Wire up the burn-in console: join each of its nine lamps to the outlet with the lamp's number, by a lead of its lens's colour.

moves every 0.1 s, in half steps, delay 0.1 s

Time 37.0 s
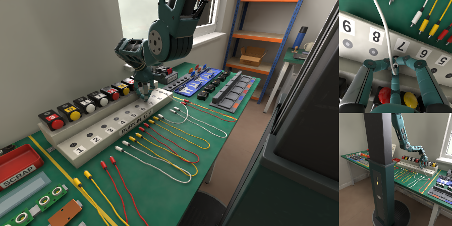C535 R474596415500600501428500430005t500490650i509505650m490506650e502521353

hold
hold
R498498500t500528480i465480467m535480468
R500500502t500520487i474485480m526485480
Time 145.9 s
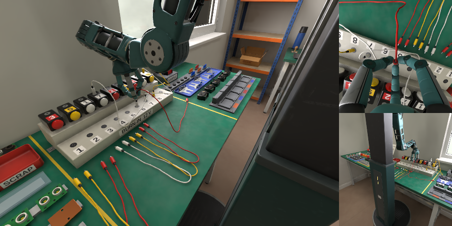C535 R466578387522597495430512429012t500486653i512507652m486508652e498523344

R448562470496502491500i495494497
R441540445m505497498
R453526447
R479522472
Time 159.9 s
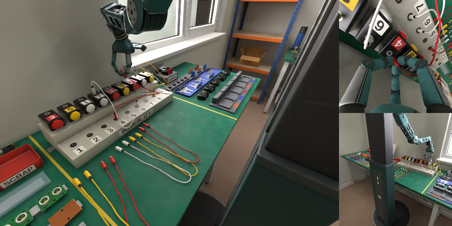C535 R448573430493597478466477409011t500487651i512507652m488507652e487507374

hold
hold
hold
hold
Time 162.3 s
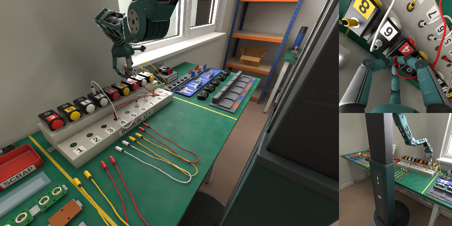C535 R450574433500600500465500406008t500489650i512507651m489506651e488512367

R500504502t500517489i474485480m526485480
R500504502
R500506502i474485481
R500514502t500516491
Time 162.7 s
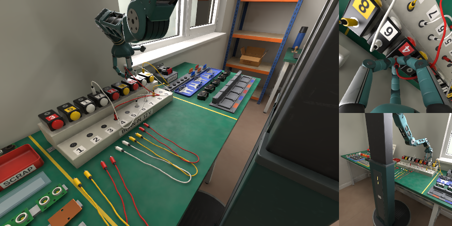C535 R450575433500600500465500406006t500491649i511506651m490506651e488511367

R500520502
R500524502
R500528500
hold
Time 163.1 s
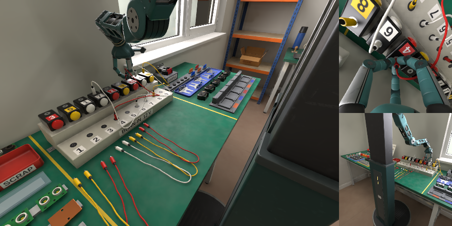C535 R450577433500600500465500406005t500491649i511506651m490506650e487511368

R500520500
hold
hold
R500508500
R500498500
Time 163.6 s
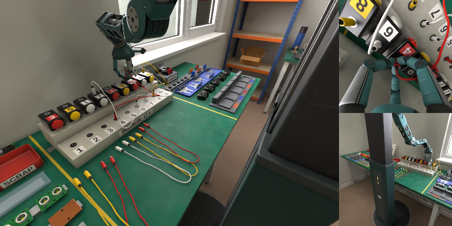C535 R450577433499600501465500406005t500491649i511506650m490506650e487511368

R500498500
R500498500
hold
hold
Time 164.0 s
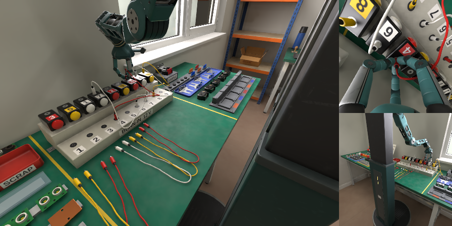C535 R450577433500600500465500406006t500491649i511506651m490506651e488511367

hold
hold
R500496502
hold
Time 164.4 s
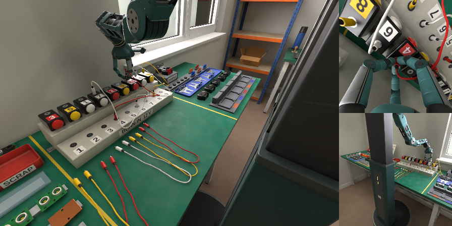C535 R450577433500600500465500406006t500491649i511506651m490506651e488511367

hold
Rt500513492i477487484m523487484
R500498502t500512493i479488486m521488486
Rt500509494i481489488m518489488
Rt500500499i492495495m508496495
Rt500490502i504502500m495503500
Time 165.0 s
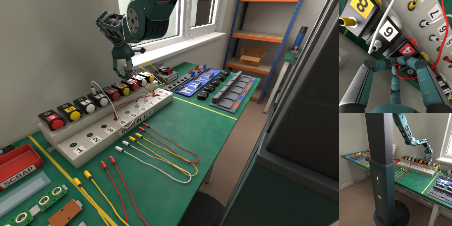C535 R450576433500600500465500406007t500490650i511507651m489506651e488511367

Rt500487503i509505501m491505501
Rt500488503i509505502m490506502
Rt500494501m493504501
Ri502501500m497501500
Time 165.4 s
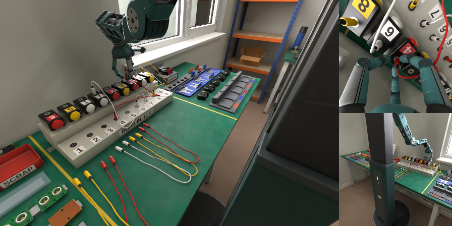C535 R450576433500600500465500406030t500477653i520512653m480512652e488511367

hold
R500484498
R500454498
R500428500t500505500i496498500m503498500
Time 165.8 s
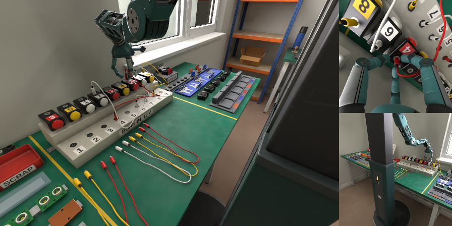C535 R450572433500600500465500406030t500476652i520512652m480512652e488512367

R500420500
R502436500t500505500
R500468500t500501500i499500500m501500500
R500492500t500506497i492495496m508495496
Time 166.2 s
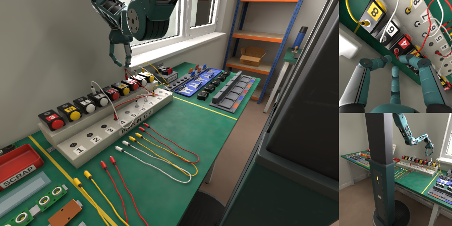C535 R450560433500600500465500406022t500482652i517510652m482510652e488511367

Rt500501500i499499500m501499500
Rt500503499i496498499m503498499
Rt500509496i489494494m510494495
Rt500500501i500500501m500500501 B496500500
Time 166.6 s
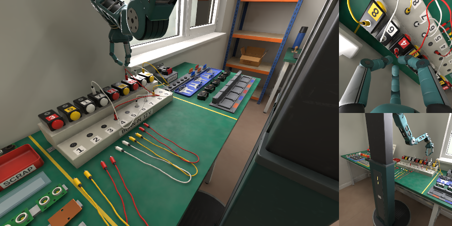C535 R450560433500600500465500406009t500487650i510506650m488507650e488511368

Rt500495502i505503503m496502503 B484500500
Rt500493503 B470500500
R507496495500500500500 B463500500
B468500500
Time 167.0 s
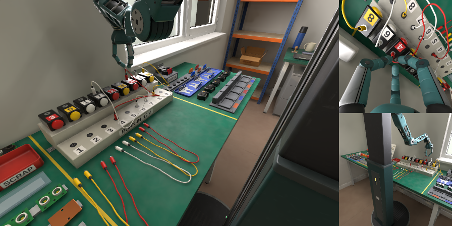C535 R455561429500600500465500406017t500483652i514508652m485508652e492511364

B482500500
hold
hold
hold
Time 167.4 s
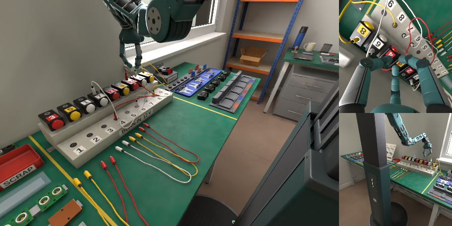C535 R462560424500600500465500406018t500482652i515509652m485509652e499511359

hold
hold
hold
hold
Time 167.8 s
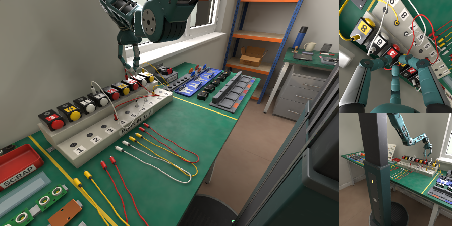C535 R462559424500600500465500406018t500482652i515509652m485509652e499511359

hold
hold
hold
R504498458500512500500
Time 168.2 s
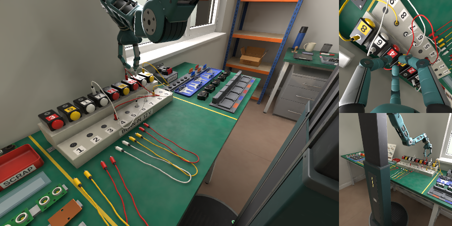C535 R461560425500600500465500406018t500482652i515509652m485509652e499511359

R505496416502524502500
R503500393502530502500
R499504394502530500500
R495516395500532500500
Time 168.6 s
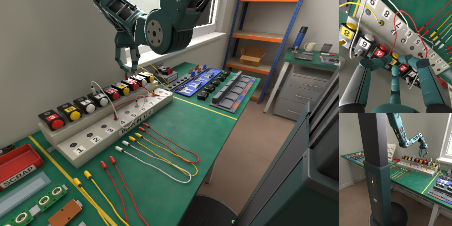C535 R462560409499600501451500413018t500482652i515509652m485509652e501516351

R494526401500530502500
R494530401501526506500
R494530399502520511500
R494530399505514519500
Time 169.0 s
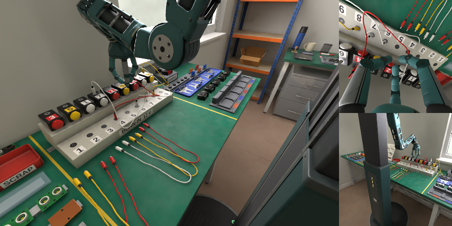C535 R460565386495600504433499425018t500482652i515509652m485509652e507522337

R492532399504510525500
R494532401501512529500
R493532403497516530500
R493532405490520531500
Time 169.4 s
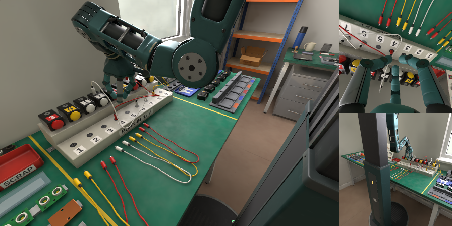C535 R458572365477597507428488432018t500482652i515509652m485509652e520526326

R492532407487522528500
R493530426486522520500
R494528446488520512500
R491528458488518508500
